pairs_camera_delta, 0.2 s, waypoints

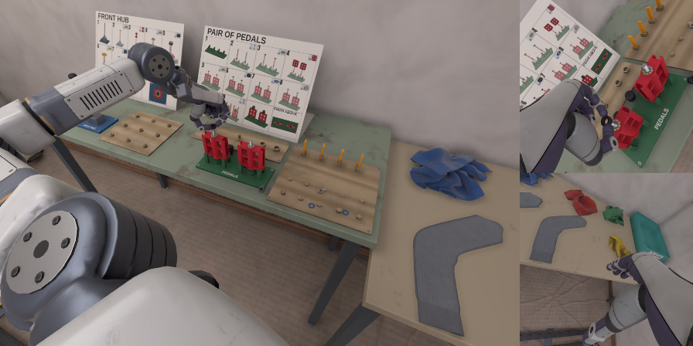R 574 304 96, 0 70 72, 74 -49 47, 96, tips 15 -12 123, 21 106 124, 4 106 125, -13 107 122, -28 104 102. L -125 -120 686, -1 70 72, -81 42 -41, 5, tips 18 -32 106, 18 -60 108, 7 -44 67, -10 -41 60, -21 -40 54. Base. Head 47 46. Camera 535, 0 -70 -72

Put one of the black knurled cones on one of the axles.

R: position x=+0 y=+0 z=+0 thumb thumb_x=+0 thumb_y=+0 thumb_z=+0 | L: position x=+0 y=+6 z=+6 grip=-3 thumb thumb_x=+0 thumb_y=-1 thumb_z=-1 index index_x=+0 index_y=+4 index_z=-1 middle middle_x=+0 middle_y=+0 middle_z=+0 ring ring_x=+0 ring_y=+0 ring_z=+0 little little_x=+0 little_y=+0 little_z=+0 | base forward=+0 left=+0 turn_left=+0.0
